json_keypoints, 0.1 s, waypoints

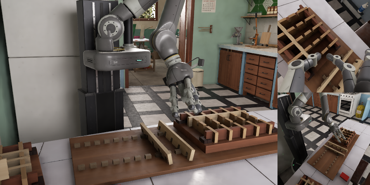R 547 100 124, 52 17 -84, 50 -86 14, 16, tips 0 -21 176, 30 124 157, 0 18 178, -30 125 157. Base. Camera 1189 -522 415, -83 50 -26, 51 86 0
{"arm": {"points": [484.0, 79.5, 224.7, 537.7, 115.1, 121.9, 555.5, 84.7, 126.8], "thumb": [0.0, -20.6, 176.0], "index": [30.3, 124.4, 157.1], "middle": [0.0, 18.3, 177.9], "ring": [-30.3, 125.1, 156.7]}, "base": [0.0, 0.0, 0.000]}

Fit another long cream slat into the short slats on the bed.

{"arm": {"points": [479.0, 47.2, 222.5, 542.8, 72.2, 122.4, 553.3, 38.4, 127.0], "thumb": [0.0, -20.5, 175.1], "index": [30.3, 123.8, 157.7], "middle": [0.0, 18.0, 177.9], "ring": [-30.3, 124.9, 156.9]}, "base": [1.0, 0.0, 0.000]}
